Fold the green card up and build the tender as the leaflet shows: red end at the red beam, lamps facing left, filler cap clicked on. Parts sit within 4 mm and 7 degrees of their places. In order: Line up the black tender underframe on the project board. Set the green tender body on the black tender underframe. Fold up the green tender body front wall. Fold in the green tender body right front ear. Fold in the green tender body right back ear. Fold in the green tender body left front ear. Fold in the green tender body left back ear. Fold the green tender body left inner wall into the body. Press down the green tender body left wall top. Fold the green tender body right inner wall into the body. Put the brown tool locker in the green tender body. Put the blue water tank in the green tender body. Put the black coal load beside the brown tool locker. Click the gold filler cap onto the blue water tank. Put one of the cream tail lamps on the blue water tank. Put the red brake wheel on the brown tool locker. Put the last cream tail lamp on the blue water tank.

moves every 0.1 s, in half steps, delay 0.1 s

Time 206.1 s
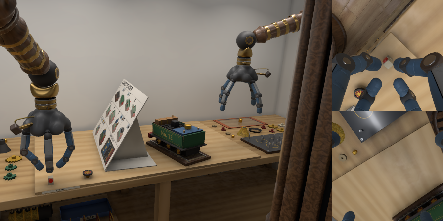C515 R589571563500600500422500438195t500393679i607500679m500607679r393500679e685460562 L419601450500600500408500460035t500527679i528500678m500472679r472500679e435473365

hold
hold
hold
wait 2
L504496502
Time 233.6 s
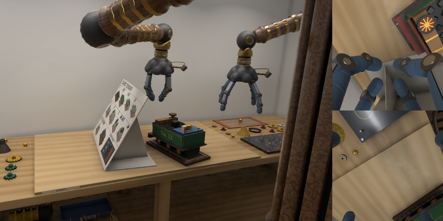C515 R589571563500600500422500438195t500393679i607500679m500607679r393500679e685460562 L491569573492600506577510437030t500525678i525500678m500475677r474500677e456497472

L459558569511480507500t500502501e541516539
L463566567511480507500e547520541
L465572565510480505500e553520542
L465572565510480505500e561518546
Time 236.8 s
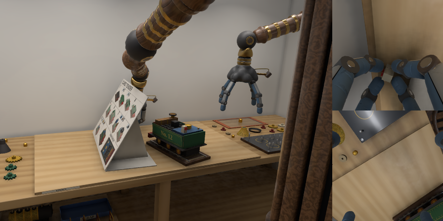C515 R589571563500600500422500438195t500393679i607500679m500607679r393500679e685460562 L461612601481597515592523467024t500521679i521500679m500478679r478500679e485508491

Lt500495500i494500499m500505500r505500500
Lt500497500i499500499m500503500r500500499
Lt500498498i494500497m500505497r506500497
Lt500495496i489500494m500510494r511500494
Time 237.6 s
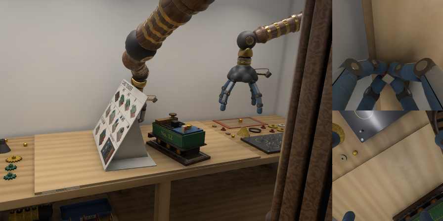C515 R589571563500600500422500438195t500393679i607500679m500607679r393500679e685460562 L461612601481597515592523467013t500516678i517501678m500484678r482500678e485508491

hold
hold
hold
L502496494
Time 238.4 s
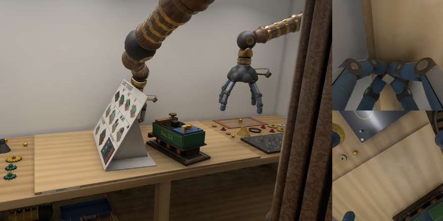C515 R589571563500600500422500438195t500393679i607500679m500607679r393500679e685459562 L461611600481597515592523467013t500516677i517501678m500483678r482500678e484508491

L518486499m499506497r508502497
L536478499498504500500e505486510
L551476484496516496500i493498497
L562480464494528494500r509501495
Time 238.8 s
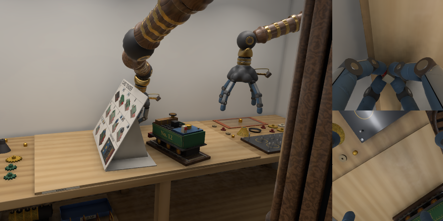C515 R589571563500600500422500438195t500393679i607500679m500607679r393500679e685460562 L468608600482597514590522462013t500516677i517500678m499484678r482501679e480507489

L565484451491532493500
L565486451491534493500t500495498i491498496m500507496r510501495
L563486455493534492500i490498494m500508495r511501494
L561488458493530492500t500494497i489498494m500509495e483504481
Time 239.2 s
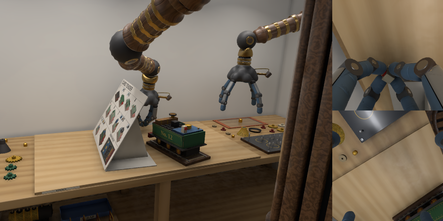C515 R589571563500600500422500438195t500393679i607500679m500607679r393500679e686460562 L484605589491599513576515437013t500516678i516500678m499484677r482501678e472510480

L544502469496522494500
L525514482496514496500i490498495
L511512491t500496498i492498496m500506497r510501495
Lt500497498i493498497m500505498r508501496
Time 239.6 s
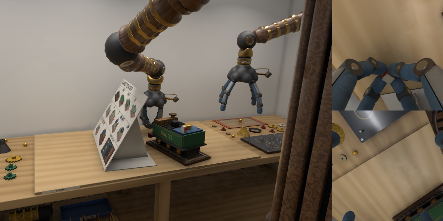C515 R589571563500600500422500438195t500393679i607500679m500607679r393500679e685460562 L489607586494599511571512430013t500516678i517500678m500484678r482501678e471511478

L500500496500500498500
hold
hold
L500504498500502500500
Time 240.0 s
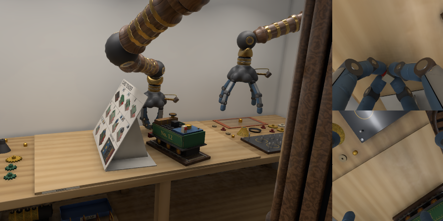C515 R589571563500600500422500438195t500393679i607500679m500607679r393500679e685460562 L489607586495599511571512430013t500516677i517500679m500483678r482501678e471511478

L498512500498506500500
L498516500
L498516498
L500514496
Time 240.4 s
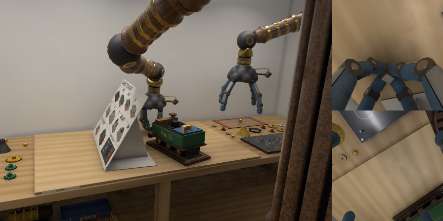C515 R589571563500600500422500438195t500393679i607500679m500607679r393500679e685460562 L489611586495599510569511428013t500516677i517500679m500483678r482501678e473512479

L500512496
L500506498
hold
Lt500496498i492499496m500506497r509501495
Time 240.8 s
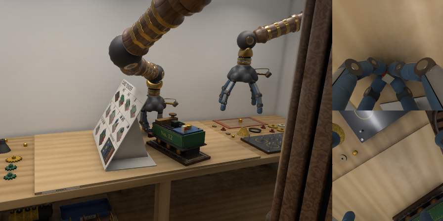C515 R589571563500600500422500438195t500393679i607500679m500607679r393500679e685460562 L489612586495599510569511429013t500516677i517500679m500484678r482501678e473513479

Lt500495498i490499495m500507496r510501495
Lt500496498i492499496m500506497r508501496
Lt500499499i497499499m500502499r503500499
Lt500501500i501500500m500499500r499500500
Lt500502500i502500500m500498500r499500500
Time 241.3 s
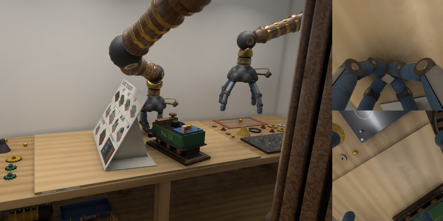C515 R589571563500600500422500438195t500393679i607500679m500607679r393500679e685460562 L489612586495599510569511429014t500517678i517501679m500484678r482500679e473513479

Lt500502500i502500500m500498500r498500500
Lt500503500i503500500m500497500r497500500
Lt500505500i506500500m500495500r495500500
Lt500505501m500495501
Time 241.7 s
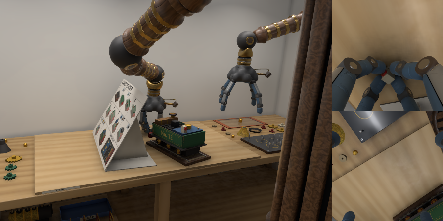C515 R589571563500600500422500438195t500393679i607500679m500607679r393500679e685460562 L489612586495599510569511428019t500519678i520501679m500481678r479500678e474513479

Lm500496501
Lt500502501m500497501
hold
hold
Lt500501500
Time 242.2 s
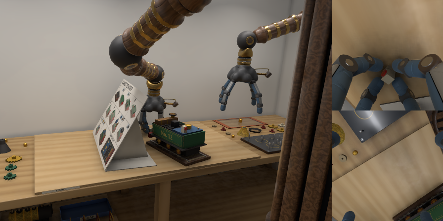C515 R589571563500600500422500438195t500393679i607500679m500607679r393500679e685460562 L489612586495599510569511428030t500525679i524501679m500476679r476500679e474513479

hold
L500498498
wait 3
L498498498498492498500
L498498498494482496500
L500498498492476495500
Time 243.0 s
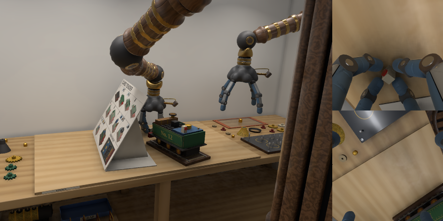C515 R589571563500600500422500438195t500393679i607500679m500607679r393500679e685460562 L489612586496600508574508433030t500525679i524501679m500476679r476500679e475513481

L500496498492476495500
L500496498492476495500
L500496496494480494500e522488529
L500496496496488496500
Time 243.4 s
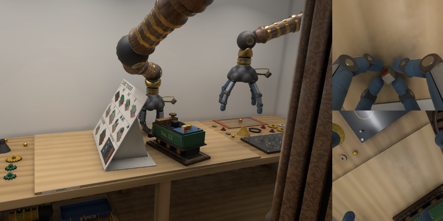C515 R589571563500600500422500438195t500393679i607500679m500607679r393500679e685460562 L489612586499600501585501447030t500525679i524501679m500476679r476500679e479512485

hold
hold
Lt500497500i498499500m500503500r502500500
Lt500495500i495499500m500505500r504500500
Lr504500500
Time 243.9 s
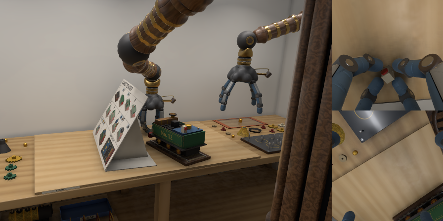C515 R589571563500600500422500438195t500393679i607500679m500607679r393500679e685460562 L489612586500600500586500448025t500522679i523500679m500477679r477500679e479511485

Lt500495500i495500500m500505500r505500500
Lt500495500i495500500m500505500r505500500
Lt500495500i495500500m500505500r505500500
Lt500495500i494500500m500506500r505500500
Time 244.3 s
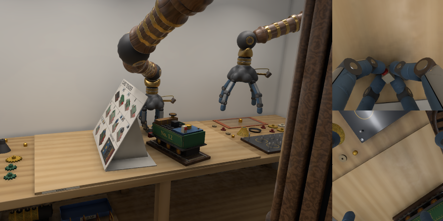C515 R589571563500600500422500438195t500393679i607500679m500607679r393500679e685460562 L489612586500600500585500448015t500517679i518500680m500483679r482500679e479511485

Lt500499500i497500499m500502499r502500499
Lt500496497i493500496m500507496r507500496
Lt500493495i489500493m500511493r511500493
Lt500492495i487501492m501513492r513499492
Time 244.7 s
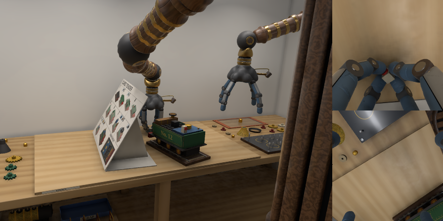C515 R589571563500600500422500438195t500393679i607500679m500607679r393500679e685460562 L489612586500600500585500448012t500516679i517500679m499484679r483501679e479511485

Lm501512493r512499493
Lm501511494
hold
hold
L502476496
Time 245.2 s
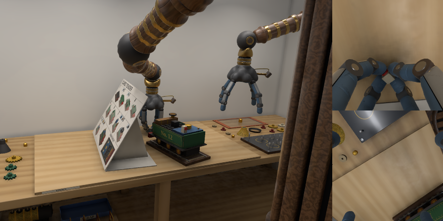C515 R589571563500600500422500438195t500393679i607500679m500607679r393500679e685460562 L489612586500600500585500448011t500515678i516500679m499485679r483501678e479511485

L503452492
L514432477
L529422460500502500500
L535416451e456484471
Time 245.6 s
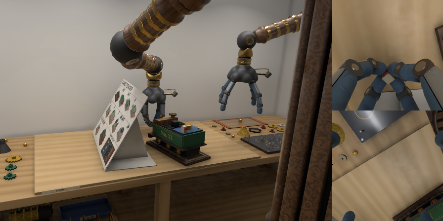C515 R589571563500600500422500438195t500393679i607500679m500607679r393500679e686460562 L493596580499600501585501447011t500515678i516500679m499485679r483501678e471509480

L538416449498504498500e460478475
L538422449498506498500
L537434451498510498500
L535446455498514498500
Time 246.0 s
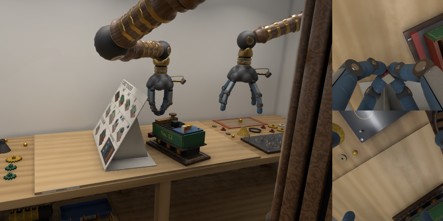C515 R589571563500600500422500438195t500393679i607500679m500607679r393500679e686460562 L501582571500600502583501444011t500515678i516500679m499485679r483501678e462506473

L533458458498520500500
L531470460498524500500e488486495
L529476460496526500500
L528482464498530498500
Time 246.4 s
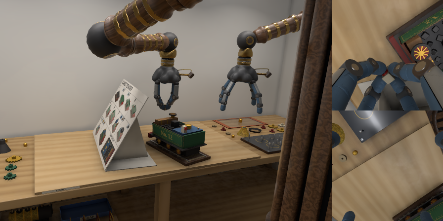C515 R589571563500600500422500438195t500393679i607500679m500607679r393500679e685460562 L507575562499600501572501430011t500515678i516500679m499485679r483501678e458504470

L528488464498532498500
L526492464498532500500
L526494466498534500500
L526496466498534498500e494492496
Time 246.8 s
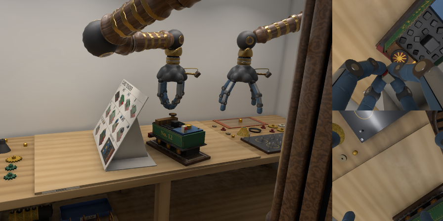C515 R589571563500600500422500438195t500393679i607500679m500607679r393500679e685460562 L514573554500600500549501413011t500515678i516500679m499485679r483501678e456504467

L526498466500534498500e492490497
L524498468500536500500
L524500466500536500500
L526498466500536500500
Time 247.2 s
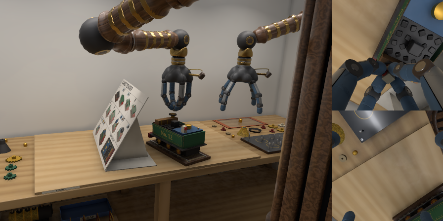C515 R589571563500600500422500438195t500393679i607500679m500607679r393500679e685460562 L519573548500600501527501404011t500515678i516500679m499485679r483501678e454502466

L526500466498536500500
L526498468498534500500
L524498468500534498500e496490500
L524498466500536498500e494488500
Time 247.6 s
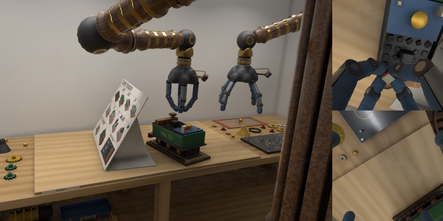C515 R589571563500600500422500438195t500393679i607500679m500607679r393500679e685460562 L524573541500600501500501400011t500515678i516500679m499485679r483501678e453501465

L524498466500536500500i488502493r512498494e496490502
L526500466498534500500e498492504
L526500466498534500500
L524498466500536500500
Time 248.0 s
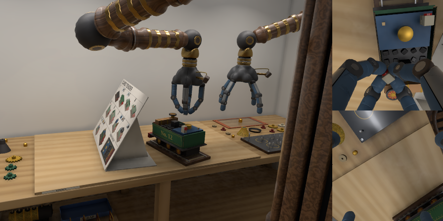C515 R589571563500600500422500438195t500393679i607500679m500607679r393500679e685460562 L530573534500600500473500404011t500515678i516500679m500485679r483501679e452498465

L524498466500536498500
L524498468498534498500
L524500468498534500500
L526502468500534500500
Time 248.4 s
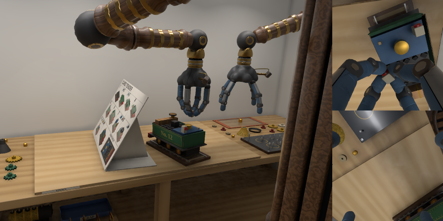C515 R589571563500600500422500438195t500393679i607500679m500607679r393500679e685460562 L536573527500600500445500416011t500515678i516500679m500485679r483501679e451497466

L524504468500532500500e501490508
L522504470500532500500e501488508
L520508472500528498500e502494506
L515518481500518498500
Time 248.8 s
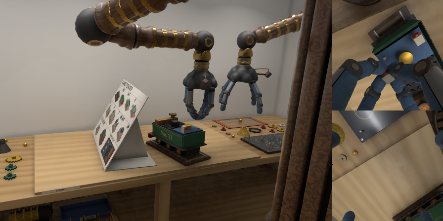C515 R589571563500600500422500438195t500393679i607500679m500607679r393500679e685460562 L540575521501600500428500430011t500515678i516500679m500485679r483501679e451495467

L505528490500510500500
L502518496
hold
L500500496500500500500
